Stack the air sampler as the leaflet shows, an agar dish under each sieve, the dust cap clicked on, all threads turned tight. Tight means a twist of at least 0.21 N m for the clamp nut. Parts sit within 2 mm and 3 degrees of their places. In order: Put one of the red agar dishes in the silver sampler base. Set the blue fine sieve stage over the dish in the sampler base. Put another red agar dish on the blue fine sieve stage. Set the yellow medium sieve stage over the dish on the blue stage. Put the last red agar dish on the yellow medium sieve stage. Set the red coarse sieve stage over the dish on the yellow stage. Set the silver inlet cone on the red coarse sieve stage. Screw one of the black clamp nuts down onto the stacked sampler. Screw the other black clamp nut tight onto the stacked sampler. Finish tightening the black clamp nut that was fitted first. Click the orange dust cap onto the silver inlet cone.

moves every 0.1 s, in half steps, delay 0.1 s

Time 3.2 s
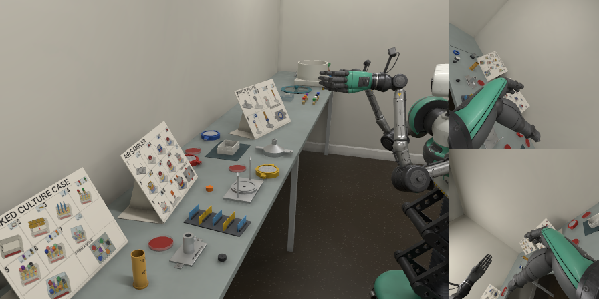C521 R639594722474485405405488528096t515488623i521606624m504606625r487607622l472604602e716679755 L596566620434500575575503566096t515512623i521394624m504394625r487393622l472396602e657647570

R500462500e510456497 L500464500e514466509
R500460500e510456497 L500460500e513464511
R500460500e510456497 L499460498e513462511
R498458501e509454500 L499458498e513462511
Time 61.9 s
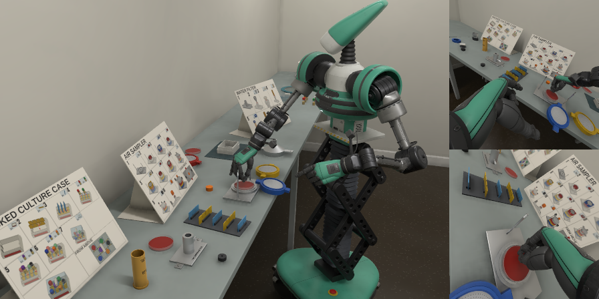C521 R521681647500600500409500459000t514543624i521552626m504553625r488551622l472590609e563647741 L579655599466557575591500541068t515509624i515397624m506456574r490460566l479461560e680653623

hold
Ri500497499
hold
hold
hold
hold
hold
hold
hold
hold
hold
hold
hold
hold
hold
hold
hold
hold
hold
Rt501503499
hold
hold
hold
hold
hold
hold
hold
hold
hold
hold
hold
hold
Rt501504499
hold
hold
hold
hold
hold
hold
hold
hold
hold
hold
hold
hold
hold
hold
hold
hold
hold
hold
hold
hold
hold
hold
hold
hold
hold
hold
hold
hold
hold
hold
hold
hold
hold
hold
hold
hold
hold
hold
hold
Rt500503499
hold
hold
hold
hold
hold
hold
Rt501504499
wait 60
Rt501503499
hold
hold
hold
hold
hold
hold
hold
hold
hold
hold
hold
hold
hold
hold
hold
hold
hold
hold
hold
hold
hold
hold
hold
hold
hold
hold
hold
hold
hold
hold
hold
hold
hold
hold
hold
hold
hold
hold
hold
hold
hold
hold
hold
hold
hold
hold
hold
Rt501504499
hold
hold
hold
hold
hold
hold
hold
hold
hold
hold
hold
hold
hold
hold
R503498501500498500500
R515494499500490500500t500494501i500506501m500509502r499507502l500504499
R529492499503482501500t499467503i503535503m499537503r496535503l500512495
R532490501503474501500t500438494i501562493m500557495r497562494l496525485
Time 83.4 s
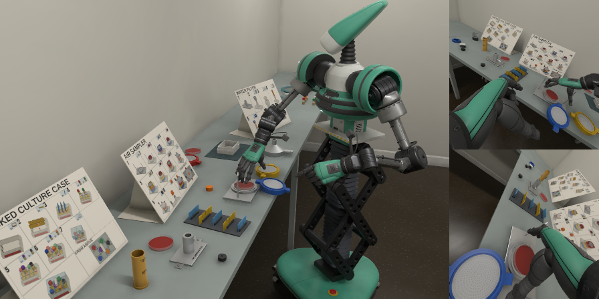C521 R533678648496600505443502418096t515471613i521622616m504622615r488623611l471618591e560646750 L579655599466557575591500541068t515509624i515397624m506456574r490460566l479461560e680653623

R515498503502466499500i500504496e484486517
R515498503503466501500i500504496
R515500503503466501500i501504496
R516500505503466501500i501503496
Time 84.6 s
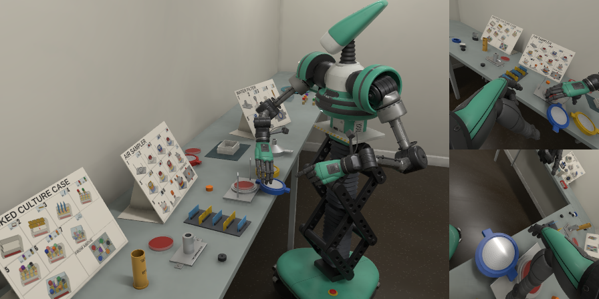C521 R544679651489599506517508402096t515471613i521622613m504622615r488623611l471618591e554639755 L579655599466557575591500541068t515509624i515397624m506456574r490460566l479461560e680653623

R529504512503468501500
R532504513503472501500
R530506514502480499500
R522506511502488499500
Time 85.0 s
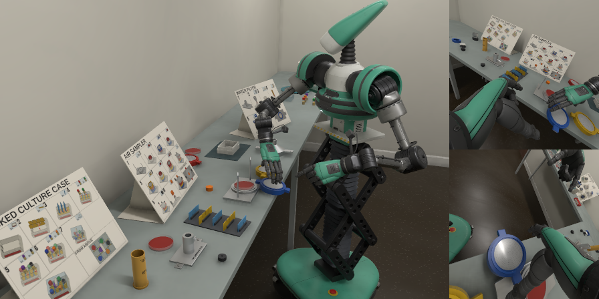C521 R551680654486599505538510408096t515471613i521622613m504622615r488623611l471618591e553639756 L579655599466557575591500541068t515509624i515397624m506456574r490460566l479461560e680653623

R515504508
hold
R503500501500500500500
hold
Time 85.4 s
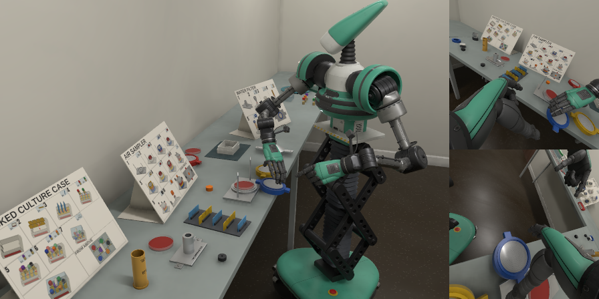C521 R553681655486599505541510410096t515471613i521622613m504622615r488623611l471618591e554639757 L579655599466557575591500541068t515509624i515397624m506456574r490460566l479461560e680653623

hold
R500500500
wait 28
R507516501501500502500
R514532502
R510538502501500502500
R499536503
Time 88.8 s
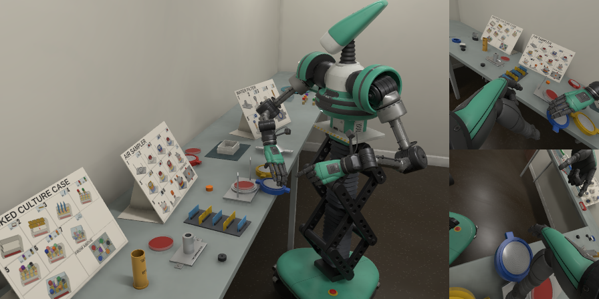C521 R555685655486599506541511410096t515471613i521622613m504622615r487623611l471618591e555640757 L579655599466557575591500541068t515509624i515397624m506456574r490460566l479461560e680653623

R495534503
R495530503
R496524502e499500503
R498516501
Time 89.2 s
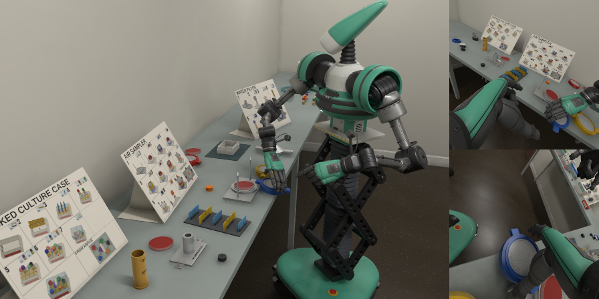C521 R554692655485599506541511410096t515471613i521622613m504622615r487623611l471618591e556642758 L579655599466557575591500541068t515509624i515397624m506456574r490460566l479461560e680653623

R496510502
R498506501
hold
hold
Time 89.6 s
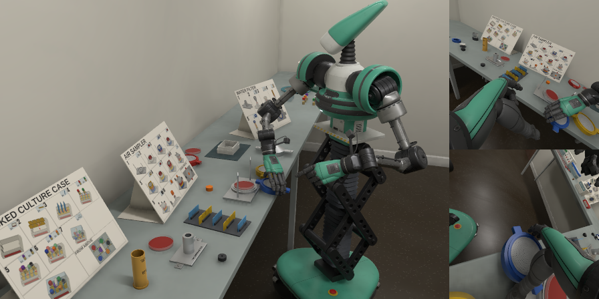C521 R554695656485599506541511410096t515471613i521622613m504622615r488623611l471618591e556642758 L579655599466557575591500541068t515509624i515397624m506456574r490460566l479461560e680653623

Rt500503501i500497502m500498502r500497502l500497503
Rt500505503i500495504m500495504r500495504l500495505
Rt500505504r500495504l500495505
Rt500505503i500495504m500495504r500495504l500495504
Ri500494504m500495504r500494504l501495504
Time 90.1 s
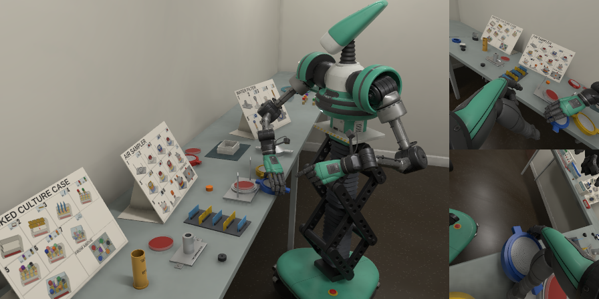C521 R554695656485599506541511410096t515475616i521618617m504618618r488619615l471613596e556642758 L579655599466557575591500541068t515509624i515397624m506456574r490460566l479461560e680653623

Ri500493504m500494504r500494504l500494504
Rt500502501m500494503r500493503l500492505
Rt500503502i500499500m500493503r500493503l500495503
Rt500503502m500494502r500494502
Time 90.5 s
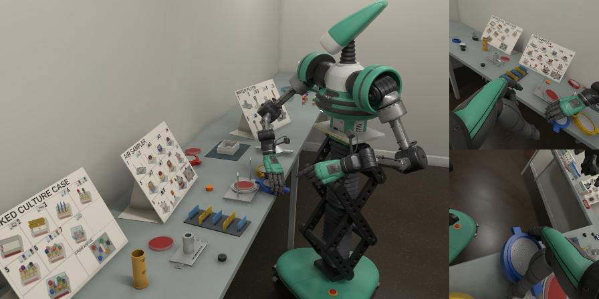C521 R554694655485599506541511410096t515479618i521612621m504612623r488611620l472605602e556642758 L579655599466557575591500541068t515509624i515397624m506456574r490460566l479461560e680653623

Rt500503502m500495501r500496501
Rt500505503m500501500r500495500
Rt500506502i500498501m500499500r500500501l500501499
Rt500518504i499492503m500495501r500502500
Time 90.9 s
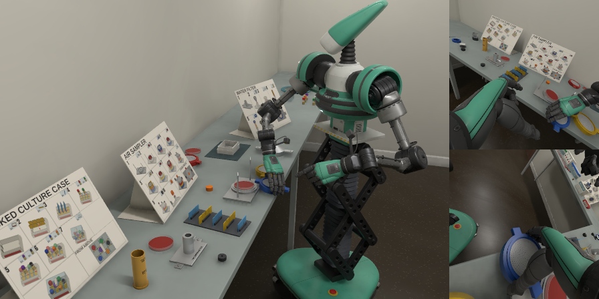C521 R554694656485599506541511410096t515482620i521613620m504608624r488604621l472602603e556642758 L579655599466557575591500541068t515509624i515397624m506456574r490460566l479461560e680653623

Rt500529504i499486504m500490501r500499501
Rt500530504i499485504m501487502r500495501
Ri500484504m501483502r500494502l500500501
Rt499526503
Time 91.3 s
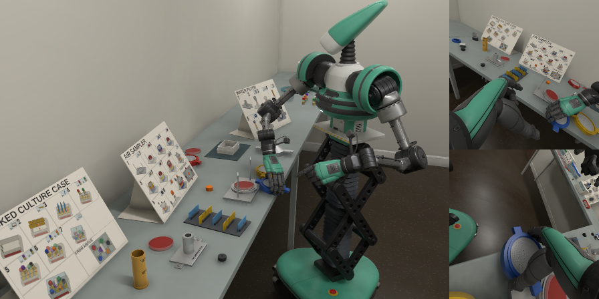C521 R554694656485599506541511410096t516489622i521610621m503610624r487606622l472603602e556642758 L579655599466557575591500541068t515509624i515397624m506456574r490460566l479461560e680653623

Rt498527503
Ri499485504r501495501
hold
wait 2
Rt497527502
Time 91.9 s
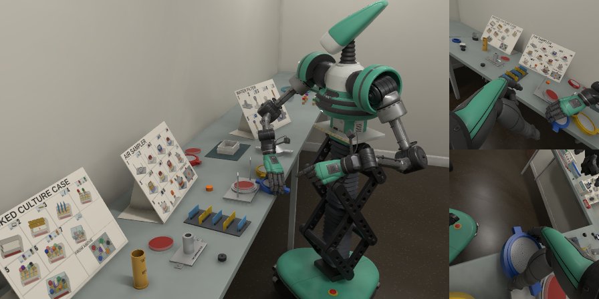C521 R554694656485599506541512410096t516489623i522610621m503610624r487607622l472603603e556642758 L579655599466557575591500541068t515509624i515397624m506456574r490460566l479461560e680653623

hold
Rt496526502
hold
hold
Rt495525503i499483505m502481503r501493502
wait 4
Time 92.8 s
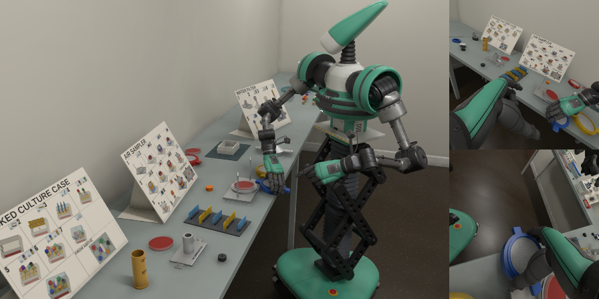C521 R554694655485599506541512410096t515487622i522609622m504610625r487606622l472603603e556642757 L579655599466557575591500541068t515509624i515397624m506456574r490460566l479461560e680653623

hold
hold
hold
hold
Rt497526503i498485504r502494501
hold
hold
hold
hold
Rt498525503m501482502
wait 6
R498500501t499524503i497484504r501493502
R498498501
R500494500
R500488500
R500484500
R500480500
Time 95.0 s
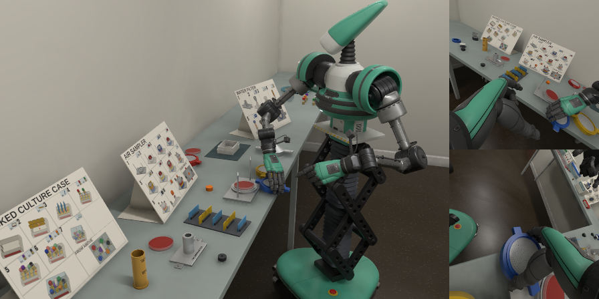C521 R554693655485599506541512410096t516488623i521609622m504609625r488605622l472603603e556642758 L579655599466557575591500541068t515509624i515397624m506456574r490460566l479461560e680653623

R499476498t497523503
R493466495499500498500
R484462490497500495500t501537503i499480506m501482500r499500499l500497502
R467462481495500491500t502529499i500483503m500486498r499502499l500492504
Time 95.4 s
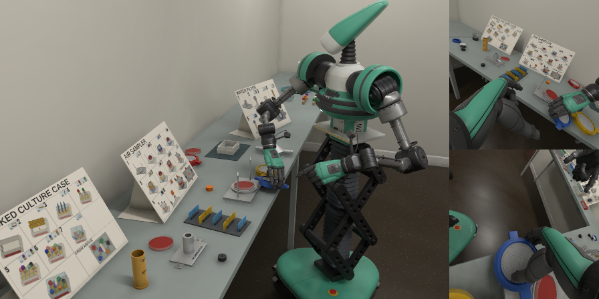C521 R553687655485599506541511410073t514507626i520596625m505594627r489600624l472603603e554640757 L579655599466557575591500541068t515509624i515397624m506456574r490460566l479461560e680653623

R455466474495500487500t503535490i501471496m500476496r499501499l501488505
R446476474495500487500t499504499i501508498m499499500r500501499l500501500
R463490485496500493500t499498501i501517498m499500501r500498499l500501500
Rt499492503i501513499m500499501r500497499l500497501
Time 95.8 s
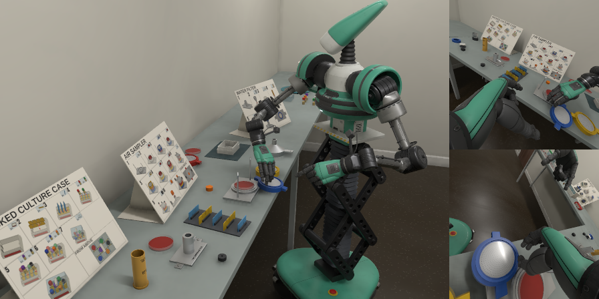C521 R544681650494600503542505410031t515535623i521583627m504580625r488601622l472597606e552637752 L579655599466557575591500541068t515509624i515397624m506456574r490460566l479461560e680653623

Rt500499501i500502499m500495500r500496500l501496502
R501498502500500500500t500501500i500497500m500495500r500495500
Ri500496500m500495500r500495500l500495501
Rm500495500r500496500l500491501
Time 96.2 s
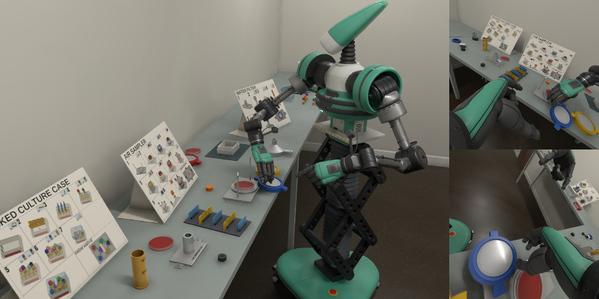C521 R543681650494600502542505410035t515532625i521589626m504576625r488595622l473593608e552637751 L579655599466557575591500541068t515509624i515397624m506456574r490460566l479461560e680653623

Ri500496500m500495500r500495500l500492501
R500500500i500496500m500495500r500495500l500494500
Ri500496500m500495500r500495500l500494500
R500500500t500501500i500496500m500495500r500495500l500495500
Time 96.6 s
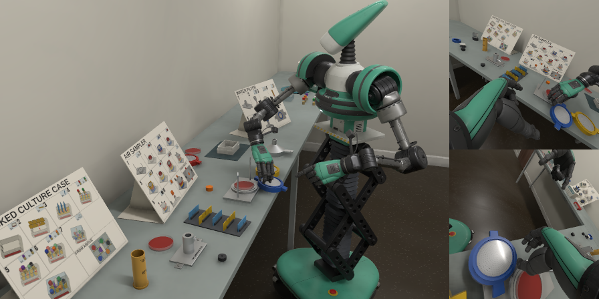C521 R543681650494600502542505410028t515533624i521583626m504569625r488589622l473582609e552637751 L579655599466557575591500541068t515509624i515397624m506456574r490460566l479461560e680653623

Ri500495500m500495500r500495500l500494500
Rt500496500i500495500m500495500r500495500l500494500
Ri500495500m500495500r500495500l500494500
Ri500495500m500495500r500495500l500495500
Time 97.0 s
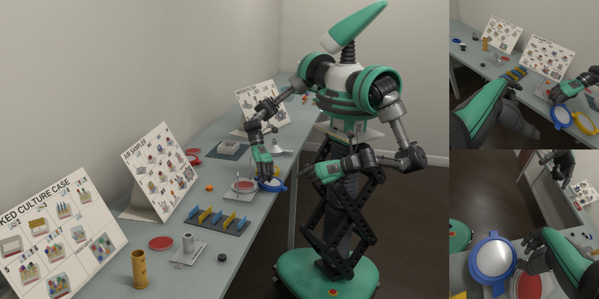C521 R543681650494600502542505410024t515531624i521577626m504562626r488583622l472574609e552637751 L579655599466557575591500541068t515509624i515397624m506456574r490460566l479461560e680653623

Rt500498500i500494500m500495500r500495500l500495500
Rt500498500i500494500m500494500r500495500l500495500
Ri500494500m500494500r500495500l500495500
Ri500494500m500494500r500495500l500495500
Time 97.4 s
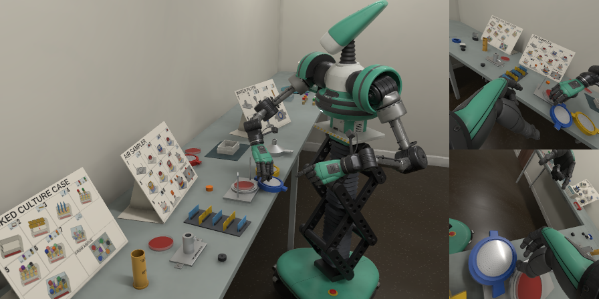C521 R543681650494600502542505410019t515528624i521569626m504555626r488576622l472567609e552637751 L579655599466557575591500541068t515509624i515397624m506456574r490460566l479461560e680653623

Rt500499500i500494500r500495500l500495500
Ri500494500r500495500l500495500
Ri500494500r500495500l500495500
Ri500494500r500495500l500495500
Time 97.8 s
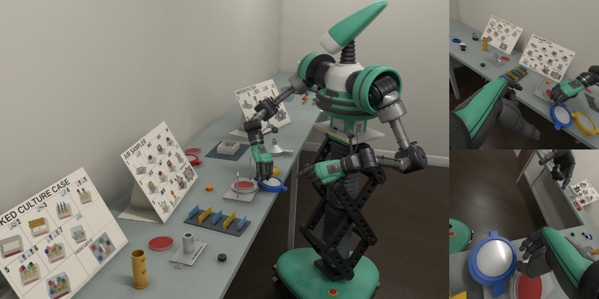C521 R543681650494600502542505410015t515527624i521562626m504551626r488570622l472561609e552637751 L579655599466557575591500541068t515509624i515397624m506456574r490460566l479461560e680653623

Ri500494500r500495500l500495500
Ri500493500r500495500l500495500
Ri500493500r500495500l501496500
Rt501509499i500495498m500498499r500492500
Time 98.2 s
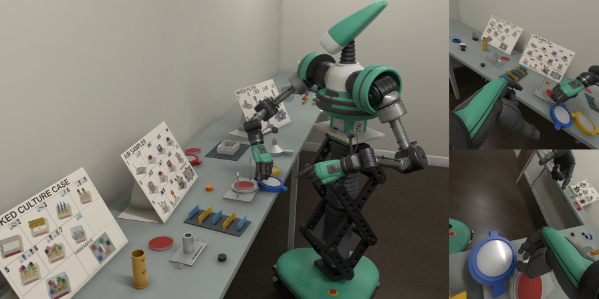C521 R543681650494600502542505410011t515527624i521555626m504551626r488564622l472555609e552637751 L579655599466557575591500541068t515509624i515397624m506456574r490460566l479461560e680653623

Rt502521494i499490495m500495497r500488500
Rt500503500i500499500m500500499r500498500
Rt499500502m500502501r500496500
Rt500499502r500496500
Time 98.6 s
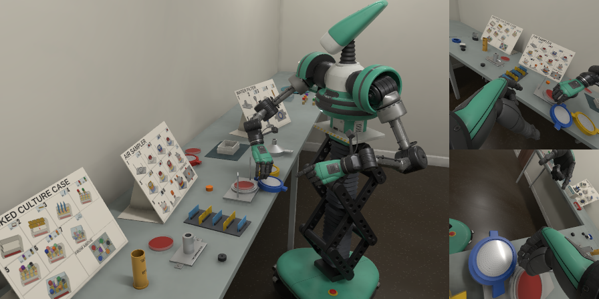C521 R543681650494600502542505410000t515536623i521550625m504549624r488556622l473553609e552637751 L579655599466557575591500541068t515509624i515397624m506456574r490460566l479461560e680653623

Rt500504501
Rt500506500
Rt500506500
Rt501508497i500496498m500498499
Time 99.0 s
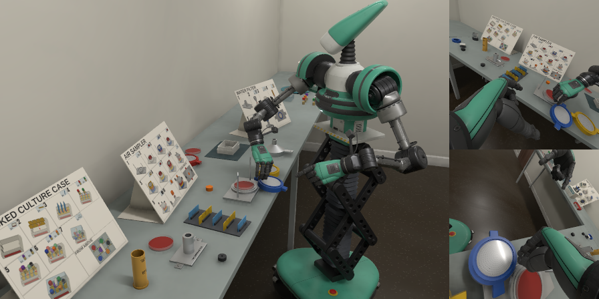C521 R543681650494600502542505410000t515539625i521551626m504550625r488551622l473553609e552637751 L579655599466557575591500541068t515509624i515397624m506456574r490460566l479461560e680653623

Rt501515494i499492496m500496498
Rt501513495i499492497m500497498
Rt501505499i499496499m500499500
Rt501502499i500497499m501500500
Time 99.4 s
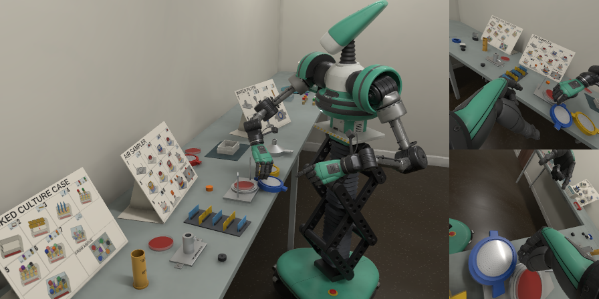C521 R543681650494600502542505410000t515543623i521551626m504549624r488551622l473553609e552637751 L579655599466557575591500541068t515509624i515397624m506456574r490460566l479461560e680653623

Rt501502499
Rt501502499
hold
Rt500503499m499500500
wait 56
R502496504500502500500t501501500i500499500m500502501r499503500l499502501
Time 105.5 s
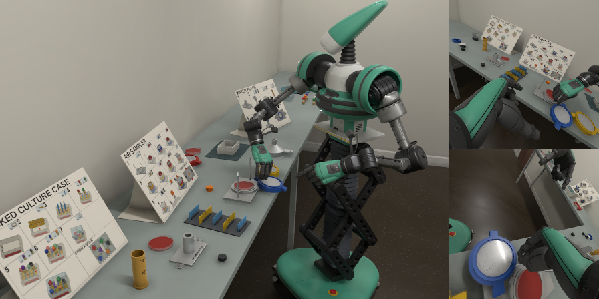C521 R543681650494600502542505410000t515541624i521551626m504549625r488551622l473553609e552637751 L579655599466557575591500541068t515509624i515397624m506456574r490460566l479461560e680653623

R505494506499504503500t500481503i501521503m499523504r498519503l496515503
R506494508499506503500t498453500i502550499m500553500r498553499l494545496
R509496509499508503500t500439492i500559492m501558493r500561492l500555485
R510496511499508503500t500454489i498540490m501544488r502542490l503538485
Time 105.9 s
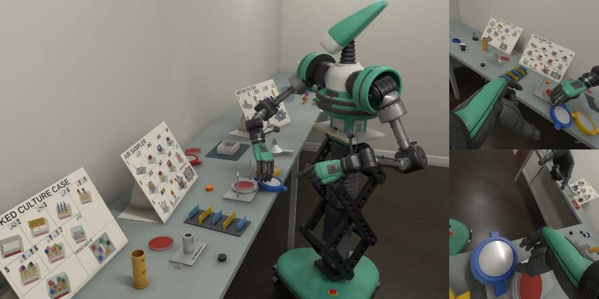C521 R544680651493600502539505408063t514510627i523587628m503588628r485588625l467586610e552637753 L579655599466557575591500541068t515509624i515397624m506456574r490460566l479461560e680653623

R508498511499508503500t500476490i498521490l503516490
R507500510500508504500t501492495i499509495r501507496l502508493
R509500509500508504500i500505497
R510500511501508502500r500503498
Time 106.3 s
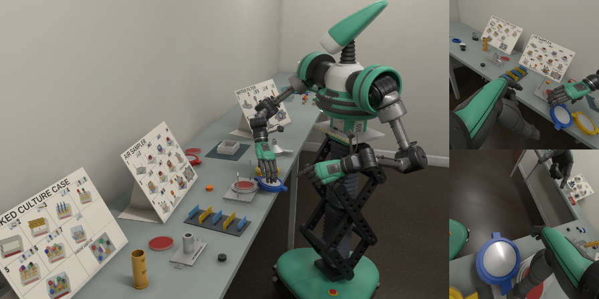C521 R546679653490599502533505406096t515475615i521618617m504619617r487618614l471614595e553638757 L579655599466557575591500541068t515509624i515397624m506456574r490460566l479461560e680653623

R508500511501506502500
R508502511499506503500
R510502511499508503500
R508502511500508504500
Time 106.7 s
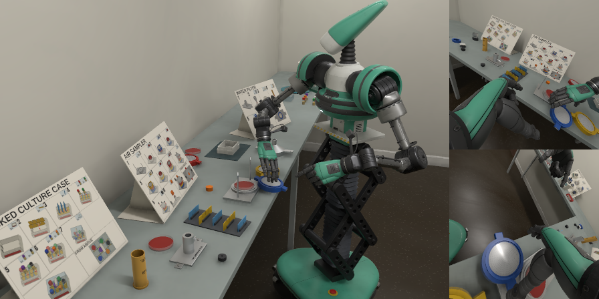C521 R548680655489599502528505404096t516475615i521619616m504619617r487620613l472616593e553639760 L579655599466557575591500541068t515509624i515397624m506456574r490460566l479461560e680653623

R507502510500508504500
R509502509499508503500
R510504511499508503500
R508504511500508504500
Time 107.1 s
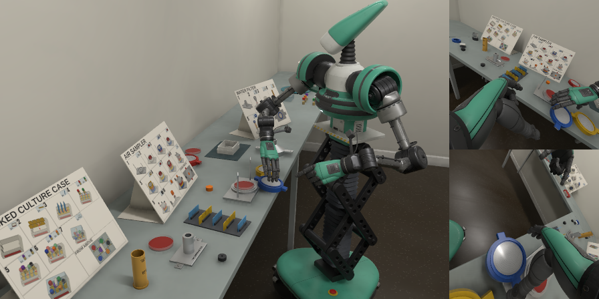C521 R550680657486599502522505403096t516475615i521619616m504619617r487620613l472616593e555640763 L579655599466557575591500541068t515509624i515397624m506456574r490460566l479461560e680653623

R507504510500506504500
R509506509499506503500
R509506509499508503500
R507506510501506502500
